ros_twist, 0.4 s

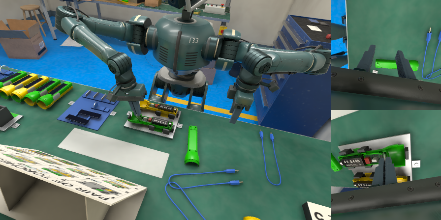R 409 -85 71, -1 25 -97, 1 -97 -25, 2. L 369 271 134, 0 0 -100, 100 1 0, 44. Base. Camera 894 137 571, -72 -16 -67, -27 96 6

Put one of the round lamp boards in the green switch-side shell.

right_twist: {linear: {x: -0.001, y: -0.002, z: -0.010}, angular: {x: -0.03, y: 0.01, z: 0.00}}
right_gripper: {position: 0.000}
left_twist: {linear: {x: 0.000, y: 0.000, z: 0.000}, angular: {x: 0.00, y: 0.00, z: 0.00}}
left_gripper: {position: 0.044}
cmd_vel: {linear: {x: 0.000, y: 0.000}, angular: {z: 0.000}}
